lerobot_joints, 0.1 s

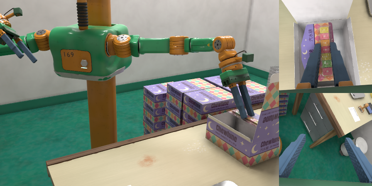R joints 69 58 -20 120 -60 89 -41, 308 -89 244, 18 76 -63, 89 14 43, 80. L joints 67 98 -54 50 -94 67 -3, 279 655 121, 42 40 -81, 70 -71 1, 19. Torso joints 624. Camera 1120 576 495, -89 -28 -37, -30 95 0
{"right_j1.pos": 68.8, "right_j2.pos": 58.4, "right_j3.pos": -19.7, "right_j4.pos": 119.8, "right_j5.pos": -60.2, "right_j6.pos": 89.5, "right_j7.pos": -41.4, "right_grip.pos": 100, "left_j1.pos": 67.1, "left_j2.pos": 97.6, "left_j3.pos": -54.0, "left_j4.pos": 49.5, "left_j5.pos": -93.7, "left_j6.pos": 66.5, "left_j7.pos": -3.4, "left_grip.pos": 23, "t1.pos": 624.2}

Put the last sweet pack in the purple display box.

{"right_j1.pos": 68.8, "right_j2.pos": 58.4, "right_j3.pos": -19.7, "right_j4.pos": 119.8, "right_j5.pos": -60.3, "right_j6.pos": 89.5, "right_j7.pos": -41.4, "right_grip.pos": 100, "left_j1.pos": 64.2, "left_j2.pos": 100.8, "left_j3.pos": -67.3, "left_j4.pos": 55.1, "left_j5.pos": -84.1, "left_j6.pos": 55.0, "left_j7.pos": 0.3, "left_grip.pos": 11, "t1.pos": 624.2}
